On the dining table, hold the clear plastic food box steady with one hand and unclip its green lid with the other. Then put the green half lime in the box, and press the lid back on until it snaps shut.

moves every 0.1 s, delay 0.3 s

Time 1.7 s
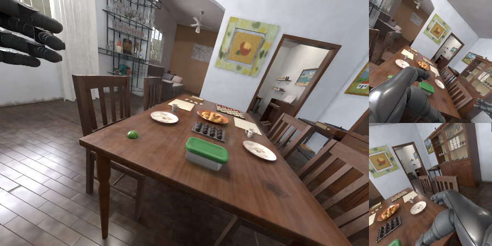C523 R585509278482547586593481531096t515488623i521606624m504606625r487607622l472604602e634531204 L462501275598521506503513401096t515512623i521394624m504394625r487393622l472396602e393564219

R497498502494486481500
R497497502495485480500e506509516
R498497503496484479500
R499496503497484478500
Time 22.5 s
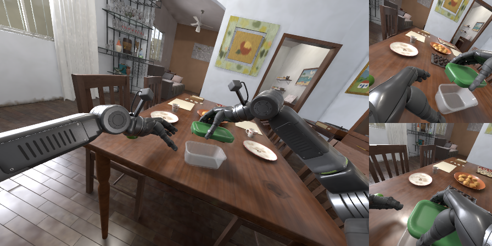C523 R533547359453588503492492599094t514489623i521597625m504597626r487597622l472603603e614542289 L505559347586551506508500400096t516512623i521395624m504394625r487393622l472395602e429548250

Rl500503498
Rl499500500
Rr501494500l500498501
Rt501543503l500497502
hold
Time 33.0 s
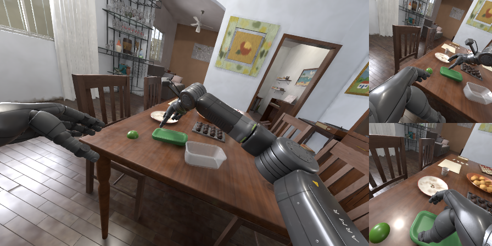C523 R491559381460592508505494600075t516504625i523591625m506596625r490540566l479539560e573535308 L462545307573557537545500411096t516512623i521395624m504394625r487393622l472395602e392524202

R467502485503479488500t500501500m500498500
R468503485504479488500
R468503485504479488500m500497500
R469506485504480488500
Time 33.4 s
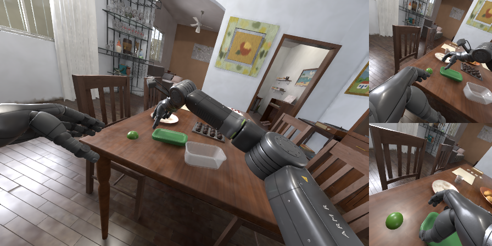C523 R480561377473596503479491597068t515506624i523587625m506590625r490540566l479539560e565534308 L462545307573557537545500411096t516512623i521395624m504394625r487393622l472395602e392524202

R472511486503482489500
R476515488502484491500
R483515491502488493500
R489511494502492496500
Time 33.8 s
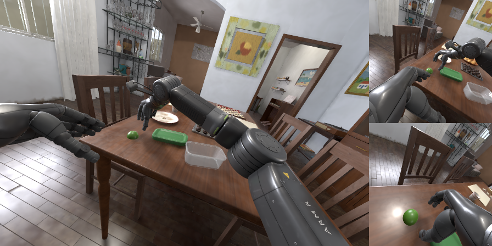C523 R468563371489599502451493587067t515506624i523587625m506588625r490540566l479539560e553534308 L462545307573557537545500411096t516512623i521395624m504394625r487393622l472395602e392524202

R495505496501496498500
hold
hold
hold
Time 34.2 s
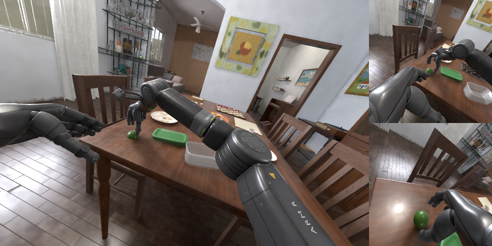C523 R462569368497600503438496578067t515506624i523587625m506588625r490540566l479539560e545536308 L462545307573557537545500411096t516512623i521395624m504394625r487393622l472395602e392524202

hold
hold
R502499500
hold
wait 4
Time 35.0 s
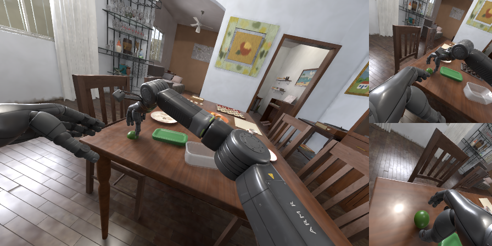C523 R462569369498600503437496578067t515506624i523587625m506588625r490540566l479539560e545537308 L462545307573557537545500411096t516512623i521395624m504394625r487393622l472395602e392524202

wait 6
R501505498
R501511498e501504501
R501516499
R501515499t500502500i500498500m500498500
R501513499t500504500r500500499
R501509498t500502500
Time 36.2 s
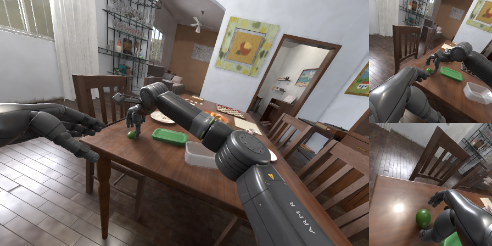C523 R462572368498600503437496578067t515506624i523587625m506588625r490540566l479539560e545537308 L462545307573557537545500411096t516512623i521395624m504394625r487393622l472395602e392524202

Rt500504500i500498500m500498500
Rt501500500i501500500m500499500
Rt501502500i500498500m500497500
Rt501505500i500495500m500495500
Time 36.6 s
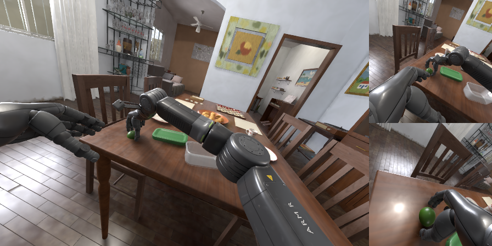C523 R462577368498600503437496578062t515509624i523586625m506586625r490540566l479539559e547539309 L462545307573557537545500411096t516512623i521395624m504394625r487393622l472395602e392524202

Rm500495500
Ri500495500m500495500
Ri500495500m500495500
Ri500495500m500495500
Rt500501500i500495500m500495500
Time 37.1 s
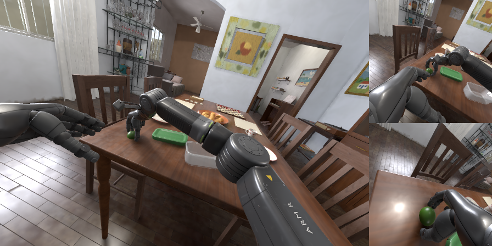C523 R462577368498600503437497578056t515510624i523581625m506581625r490540566l479539559e546539309 L462545307573557537545500411096t516512623i521395624m504394625r487393622l472395602e392524203

Ri500495500m500495500
Ri500495500m500495500
Ri500495500m500495500
Ri500495500m500495500
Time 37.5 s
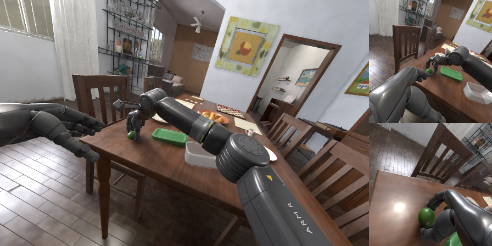C523 R462577368498600502437497578050t515510624i523575625m506575625r490540566l479539559e546539309 L462545307573557537545500411096t516512623i521395624m504394625r487393622l472395602e392524203

Ri500495500m500495500
Ri500495500m500495500
Rt501505500i500499499m500499499
Rt501511499i500497499m500497498r500500499l500501499
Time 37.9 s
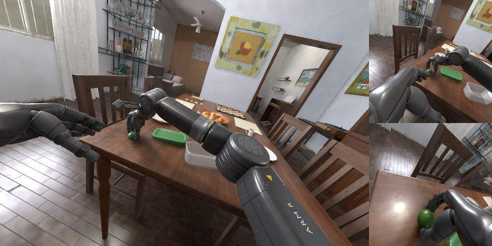C523 R462577368498600503437497578045t514510624i523569625m506569626r490540566l479539559e546539309 L462545307573557537545500411096t516512623i521395624m504394625r487393622l472395602e392524203

Rt501517499i499495499m500495498r500500497l501500497
Rt502518499i499494499m500494498l501500497
R501496500t501518498i499492498m500492498r500500497l501501497
R502490500t502518498i499491498m500491498r500500497l501500497
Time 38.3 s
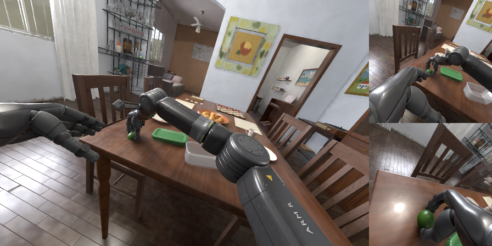C523 R462577368498600503437497578042t514510624i524567625m506568625r490540565l479539559e546539309 L462545307573557537545500411096t516512623i521395624m504394625r487393622l472395602e392524203

R504479498t501517498l500500498
R508471496r500500497l500500498
R515466495
R520466495m499492497r500501497l500501498e514485497
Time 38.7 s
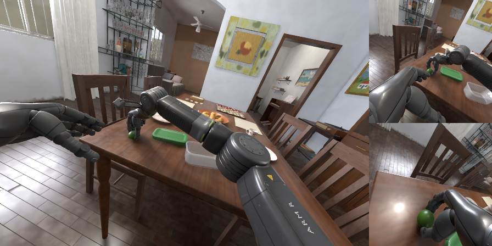C523 R462575368498600503438497578040t515512624i524567626m507567626r490540561l479539555e547539308 L462545307573557537545500411096t516512623i521395624m504394625r487393622l472395602e392524202

R519472496
R513480496
R507490497r500501499l500501499
hold
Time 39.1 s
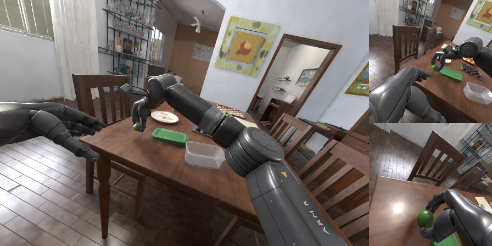C523 R468562367497600503437496578040t515512624i524567626m506567626r490540558l479540553e551533308 L462544307573557537545500411096t516512623i521395624m504394625r487393622l472395602e392524202

hold
Rr500501499l500501499
hold
hold
Rr499501499
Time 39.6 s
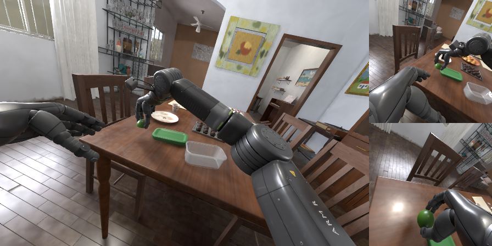C523 R471558366498600503437496578040t515512624i524567626m506567626r490542557l478542551e553531307 L462544307573557537545500411096t516512623i521395624m504394625r487393622l472395602e392524202

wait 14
R508495497500497500500
R518492495500493500500
R533488492501488500500
R544489488501483499500
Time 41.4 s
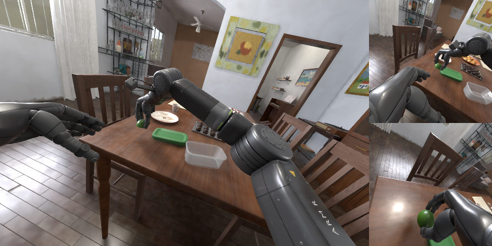C523 R471558366498600503437496578040t515512624i524567626m506567626r490543556l478542551e553531307 L462544307573557537545500411096t516512623i521395624m504394625r487393622l472395602e392524202

R555491486501479499500
R560496484500476498500e551510496
R563499484500475498500
R563498484500474498500
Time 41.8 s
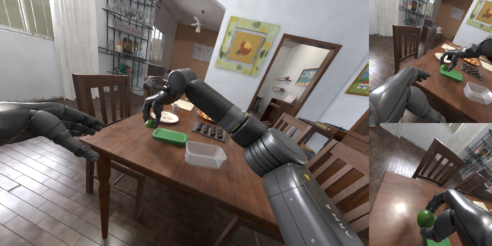C523 R482555363498600504427496568040t515512624i524567626m506567626r490543556l478542551e566532308 L462544307573557537545500411096t516512623i521395624m504394625r487393622l472395602e392524202

R564499484500474498500
R563499483500474498500
R562500483500475498500
R559503484500476498500e528509487
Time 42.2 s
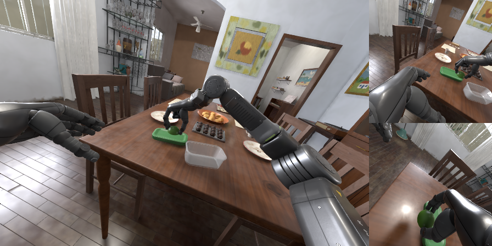C523 R506554357499600505408497540040t515512624i524567626m506567626r490543556l478542551e587537305 L462544307573557537545500411096t516512623i521395624m504394625r487393622l472395602e392524202

R546519488500481499500e525512488
R529535492500488499500e520516491
R513543496499494499500e515518492
R504536498
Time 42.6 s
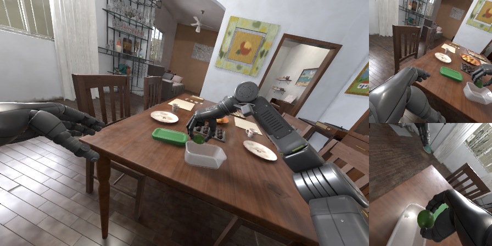C523 R527555352499600505401499511040t515512624i524567626m506567626r490543556l478542551e601542299 L462544307573557537545500411096t516512623i521395624m504394625r487393622l472395602e392524202

R500525498
R500519498t500513499i499494499m500494498
R499511499t500504500i500498500m500498500
Rt500499500i500501500m500501500
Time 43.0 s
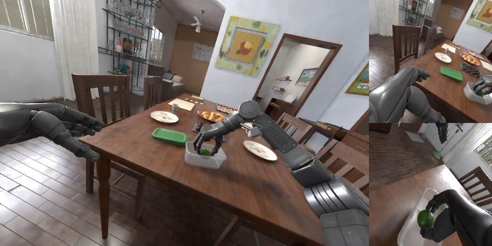C523 R538570350499600505400499495040t515512624i524567626m506567626r490543556l478542551e608548295 L461545307573557537545501411096t516512623i521395624m504394625r487393622l472395602e391524202

Rt500499500i500501500m500501500
R500500499t500499500i500502500m500502500
Rt500498500i500502500m500502500
Rt500495499i500507499m500507499r500499502l500499501
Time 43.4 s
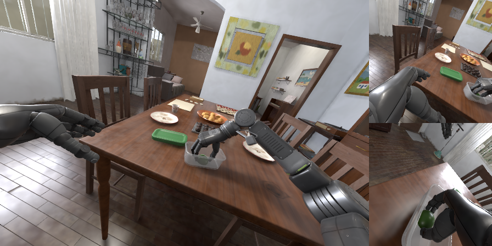C523 R538576350499600505400499495042t514511625i524568626m506568626r490543556l478542551e609551295 L461545307573557537545500411096t516512623i521395624m504394625r487393622l472395602e391524203

Rt501497500i500511499m500511499l501497503
Rt501500500r500498506l501499506
Rt500504500i500505500m500505500r500499504l501499506
Rt500506500l501500509
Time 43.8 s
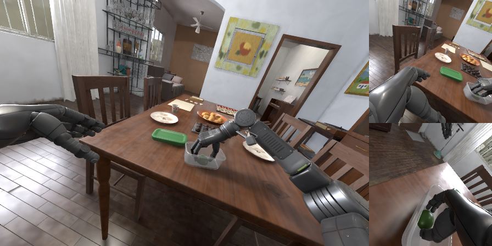C523 R538576350499600505400499495048t514508624i524571626m506571626r490542556l478542551e609551295 L461545307573557537545500411096t516512623i521395624m504394625r487393622l472395602e391524203

Rt500506500r500500502l501499508
Rl501500507
Rr500500502
Rr500500502l501500503
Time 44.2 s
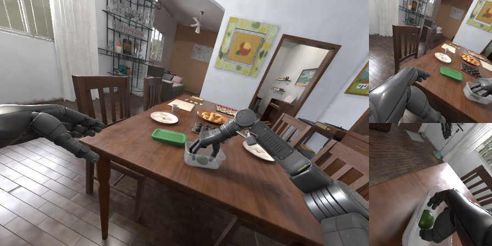C523 R538576350499600506400499495056t515509624i524580625m506580625r490541561l479539557e609551295 L461545307573557537545500411096t516512623i521395624m504394625r487393622l472395602e391524203

Rr500500502
Rr500500502
hold
hold
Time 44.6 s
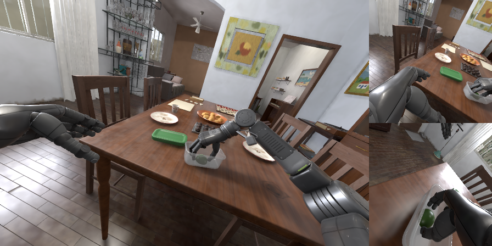C523 R538575350499600506400499495052t515513624i524580625m506580625r490541565l479538564e609551295 L461545307573557537545500411096t516512623i521395624m504394625r487393622l472395602e391524203

Rt500499500i500501500m500501500l500501500
Ri500502500m500502500
Rl500501499
R500495498t500499500l500501499
R500487498l500501498
R499472499
R499458499l500500498
R495453502499505501500
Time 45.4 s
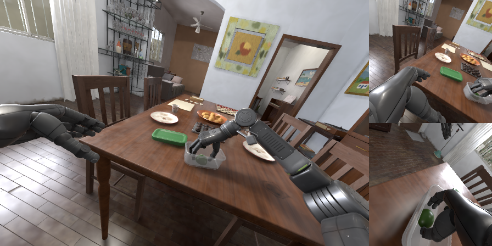C523 R538575350499600505400499495054t515512624i524582625m506582625r490541566l479539562e609550295 L461545307573557537545500411096t516512623i521395624m504394625r487393622l472395602e391524203

R489458507498512503500t500499500i500501500m500501500e484482508
R482471513496519505500t500493500i500506500m500506500
R477485516495523507500t500488500i500512500m500512500
R475496518494526508500t500484500i500516500m500516500
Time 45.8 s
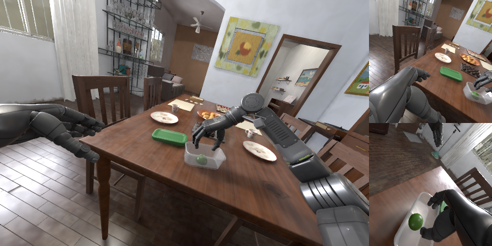C523 R537560351498600504400498500055t515512624i524582625m506582625r490541566l478540560e605546297 L461545307573557537545500411096t516512623i521395624m504394625r487393622l472395602e391524203

R474498519494527508500t500483499i500514500m500518500
R474498518495527508500t500487499i500510500m500513500
R474498518495527508500i500506499e492498504
R475498518495527509500i500504499e492496504
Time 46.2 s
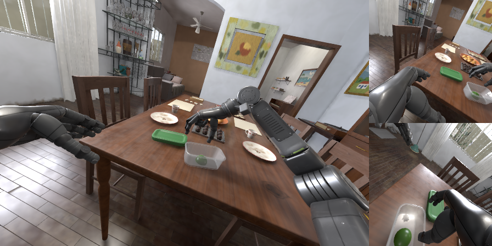C523 R527555358489599498406490532083t515498625i524596626m506596626r490541566l478539560e601543300 L461546307573557537545500411096t516512623i521395624m504394625r487393622l472395602e391524203

R474498518495528509500 Le501499501
R475499517495528508500
R476501515495527508500
R477509515494527508500 L500501498
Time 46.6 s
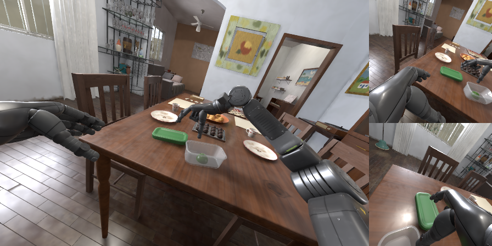C524 R518553365477597497426485565096t515488623i524605624m506606626r490541566l478539560e598540300 L462544306573557537545500411096t516512623i521395624m504394625r487393622l472395602e392523202

R478513515494527508500
R479516514495527508500
R480515513495527508500
R480515512495526508500
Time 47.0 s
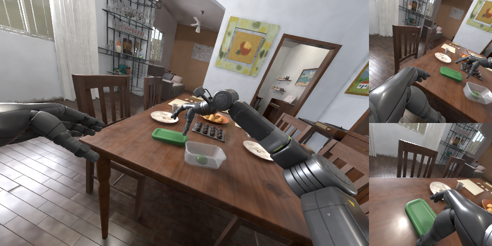C523 R507555372466594500457485589096t515488623i524606624m506606626r490541566l478539560e593539303 L462545307573557537545500411096t516512623i521395624m504394625r487393622l472395602e392523202

R482513511495524507500
R486511509496519506500
R490506506498514504500
R494503502499508503500
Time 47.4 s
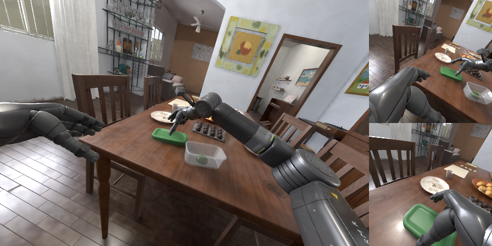C523 R499562378457590507493489599096t515488623i524606624m506606626r490541566l478539560e587540305 L462545307573557537545500411096t516512623i521395624m504394625r487393622l472395602e392523202

hold
R500499499
hold
hold
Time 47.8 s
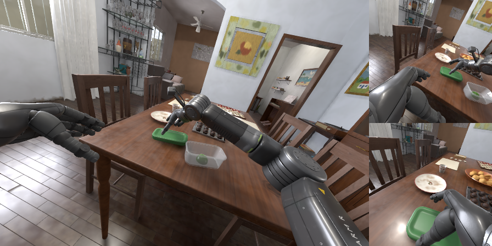C523 R495565381453588512510492599096t515488623i524606624m506606626r490541566l478539560e581540307 L462545307573557537545500411096t516512623i521395624m504394625r487393622l472395602e392523202

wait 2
Rt500498499i499503499m500502499r500500501
Rt500491496i499511495m500507496r500498508l501499503
Rt500483491i498522487m499512493r498517537l500503523
Rt498480487i498519487m498519487r495557548l495530543
Rt498485488i498515487m498514489r497581532l490571532
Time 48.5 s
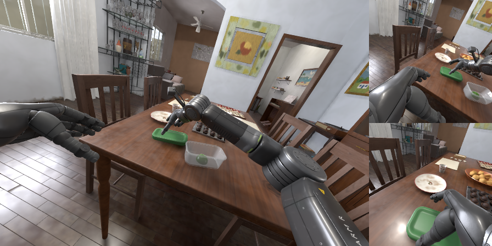C523 R495565381453588512510492599096t515487623i524607624m506607625r490541566l478539560e581540307 L462545307573557537545500411096t516512623i521395624m504394625r487393622l472395602e392523202

Rt500492492i499504494m499511491r500575503l490579503
Rt501496495i500503495m499507494l493556482
Rr501516492l500523482
Rt501499499i500502498m500502498r500505496l501508492
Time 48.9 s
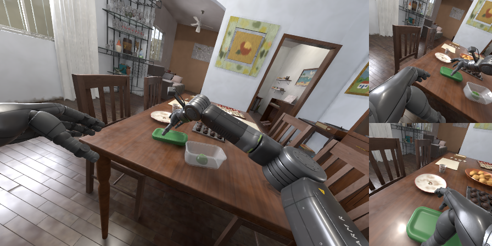C523 R495565381453588512510492599096t513466609i521628610m504625612r486603616l471586606e581540307 L462545307573557537545500411096t516512623i521395624m504394625r487393622l472395602e392523202

Rr500502498
hold
hold
hold
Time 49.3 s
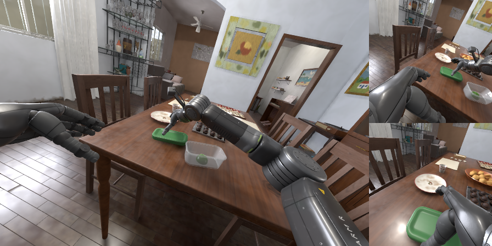C523 R495565381453588512510492599096t515464606i521630607m504630608r488631604l469625584e581540307 L462545307573557537545500411096t516512623i521395624m504394625r487393622l472395602e392523202

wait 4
R500503499500501497500t500501501i500499501m500499501r500499501l500499501e494497501
R499509500500501495500t500506506i500493506m500493506r500493506l502495506e492497501
R499517500501501495500t500512510i500488510m500488510r500488510l503491510
R500523499501501496500t500511509i500488510m500488510r500488510l502491509
R500523499t500509506i500488509m500488509r500488509l501490509
R500518499500500499500t500506503i500493504m500495503r500495504l500495504
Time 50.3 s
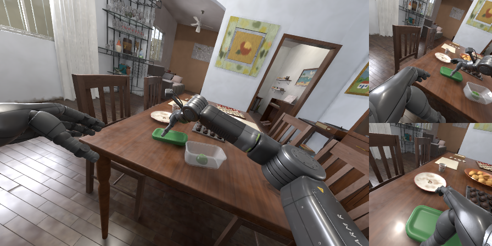C523 R495568381457590512511492599096t515467610i521626610m504627611r488627608l470622587e580539307 L462545307573557537545500411096t516512623i521395624m504394625r487393622l472395602e392523202

R500508499t500504502i500495503m500495503r500495503l500496503
Rt500504502m500498501
Rt500501501i500497501m500498501l500499501
R500499499t500508502i500487505m500493502r500490503l500492506
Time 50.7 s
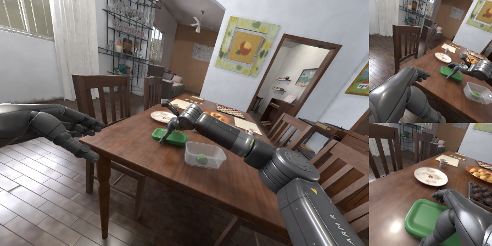C523 R495576381460591513511491599096t515478618i521613620m504614621r488615617l472612597e580543308 L462545307573557537545500411096t516512623i521395624m504394625r487393622l472395602e392523202

Rt500498499i500493503m500495503r500495503l500495504
Rt500505503i500491503m500491503r500491503l500492505
Rt500508504i500492501m500490502r500492501l501491505
Rt500512505m500489501r500489500
